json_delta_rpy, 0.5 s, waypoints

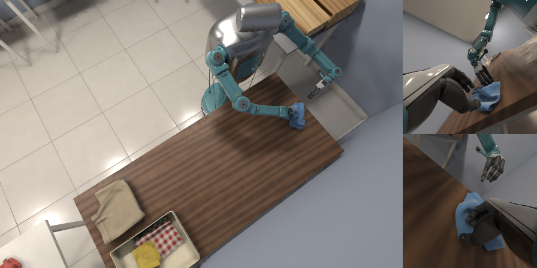R 510 89 20, 0 2 -100, 19 98 2, 30, tips 15 24 124, 21 69 126, 4 70 125. L 510 295 82, 13 -66 -74, -14 73 -67, 30, tips 15 -24 124, 21 -70 126, 4 -70 125. Base. Camera 650 -747 1487, -24 17 -96, 57 82 0

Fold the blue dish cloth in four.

{"right": {"position": {"x": 0.2, "y": 0.4, "z": -4.2}, "rotation": {"roll": 0.2, "pitch": -0.5, "yaw": -0.2}, "thumb": {"thumb_x": -0.2, "thumb_y": 0.1, "thumb_z": 0.0}, "index": {"index_x": 0.0, "index_y": -0.8, "index_z": 0.0}, "middle": {"middle_x": 0.0, "middle_y": 1.1, "middle_z": 0.0}}, "left": {"position": {"x": 0.2, "y": 0.0, "z": -0.4}, "rotation": {"roll": 0.1, "pitch": 0.1, "yaw": 0.1}, "grip": 0.31, "thumb": {"thumb_x": 0.0, "thumb_y": -0.2, "thumb_z": 0.3}, "index": {"index_x": 0.0, "index_y": 0.2, "index_z": -0.3}, "middle": {"middle_x": 0.0, "middle_y": 0.7, "middle_z": 0.3}}, "base": {"forward": -0.5, "left": -0.2, "turn_left": 0.0}}
